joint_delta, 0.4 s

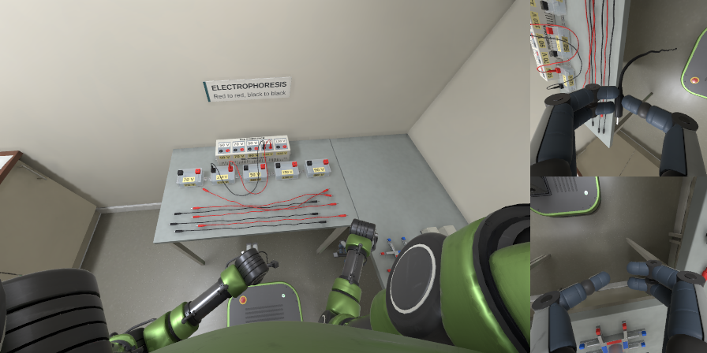R joints 35 -18 103 -19 -111 -38, 251 -368 871, 14 0 -99, 99 0 14, 21, tips 0 -19 130, 12 18 131, -12 18 131. L joints -59 -23 121 1 -99 61, 282 23 970, 62 1 -78, -78 -1 -62, 5, tips 0 13 129, 12 -8 130, -12 -11 130. Torso joints 797. Base. Camera 101 -7 1790, 55 -5 -84, -9 -100 0

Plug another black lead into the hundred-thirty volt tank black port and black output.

R500500500500500500499t500500500i500500500m500500500 L455493522444512529495t500498499i500501499m500503499 B500500500
